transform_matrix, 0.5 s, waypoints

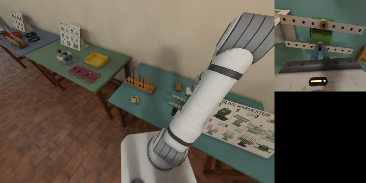R 365 -300 164, 1 -2 -100, 40 92 -2, 13. Base. Camera -2 140 808, 61 -7 -79, -12 -99 0
matrix: -0.916 0.400 0.006 0.365 0.400 0.916 -0.019 -0.300 -0.013 -0.015 -1.000 0.164; gripper: 0.013
base: 0.000 0.000 0.000

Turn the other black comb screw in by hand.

matrix: -0.916 0.401 0.003 0.381 0.401 0.916 -0.012 -0.306 -0.007 -0.010 -1.000 0.165; gripper: 0.012
